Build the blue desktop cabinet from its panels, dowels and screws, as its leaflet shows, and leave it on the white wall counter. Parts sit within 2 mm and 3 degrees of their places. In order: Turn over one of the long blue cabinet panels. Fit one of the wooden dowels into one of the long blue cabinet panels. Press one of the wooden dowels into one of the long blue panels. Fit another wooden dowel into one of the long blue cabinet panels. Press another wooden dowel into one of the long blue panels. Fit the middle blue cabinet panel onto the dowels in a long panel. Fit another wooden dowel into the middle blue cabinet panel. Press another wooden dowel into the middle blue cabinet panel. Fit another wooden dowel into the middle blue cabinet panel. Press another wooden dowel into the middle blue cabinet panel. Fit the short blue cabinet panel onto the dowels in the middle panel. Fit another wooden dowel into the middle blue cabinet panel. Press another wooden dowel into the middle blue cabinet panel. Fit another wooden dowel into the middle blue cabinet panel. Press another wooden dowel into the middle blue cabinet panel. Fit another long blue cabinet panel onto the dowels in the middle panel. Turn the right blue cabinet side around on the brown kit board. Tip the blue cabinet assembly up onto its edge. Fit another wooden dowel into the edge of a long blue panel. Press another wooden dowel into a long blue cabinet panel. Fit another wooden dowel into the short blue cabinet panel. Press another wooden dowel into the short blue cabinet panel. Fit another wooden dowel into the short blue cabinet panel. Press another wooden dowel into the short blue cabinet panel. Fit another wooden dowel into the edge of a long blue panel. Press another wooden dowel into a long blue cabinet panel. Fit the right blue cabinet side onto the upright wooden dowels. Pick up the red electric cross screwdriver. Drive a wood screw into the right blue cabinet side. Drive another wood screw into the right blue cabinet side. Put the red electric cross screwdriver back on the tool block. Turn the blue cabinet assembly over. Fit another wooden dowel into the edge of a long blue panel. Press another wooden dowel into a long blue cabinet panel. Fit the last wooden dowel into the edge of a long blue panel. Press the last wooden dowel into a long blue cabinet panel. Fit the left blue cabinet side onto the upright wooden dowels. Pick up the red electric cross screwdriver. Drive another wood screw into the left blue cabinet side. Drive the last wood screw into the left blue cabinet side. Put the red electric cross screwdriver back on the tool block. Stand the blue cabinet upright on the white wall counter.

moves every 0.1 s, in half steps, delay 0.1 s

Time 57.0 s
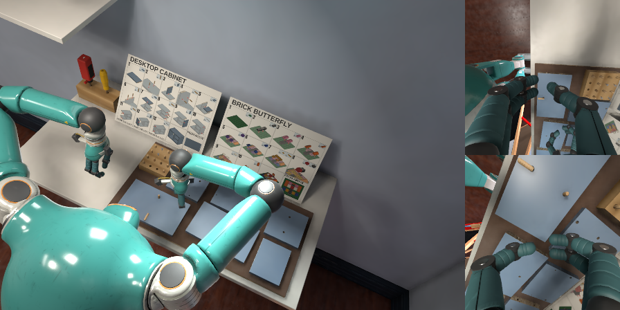C554 R490795413501600500475500597018t500482629i512517630m488517630e552717377 L428767419497600495541506591013t500516646i512486646m488486647e356713437

R432516477500468500500
R432516477500468500500
R436520478500470500500e452510533
R441528480500472500500e453514531
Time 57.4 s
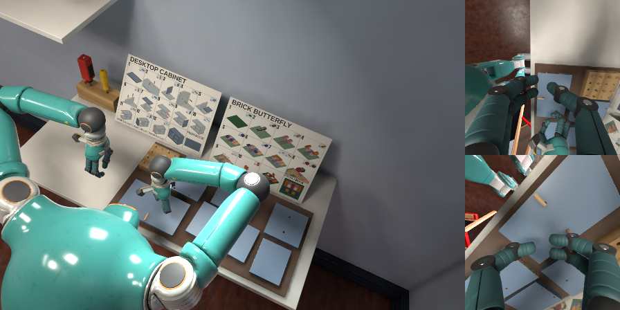C554 R475798408500600500452500588018t500482629i512517630m488517630e543720384 L428767419497600495541506591013t500516646i512486646m488486647e356713437

R456538486500478500500e461524524 Le499492497
R473546492500486500500
R489542495
R497534497
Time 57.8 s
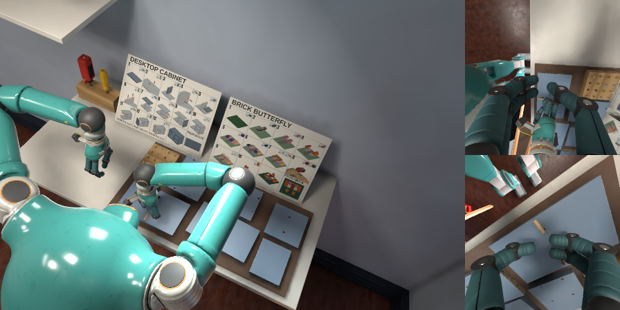C554 R465806405501600500438500579018t500482629i512517630m488517630e535724390 L427767419497600495541506591013t500516646i512486646m488486647e355712437

R500522500
R500514500
R500508500
hold
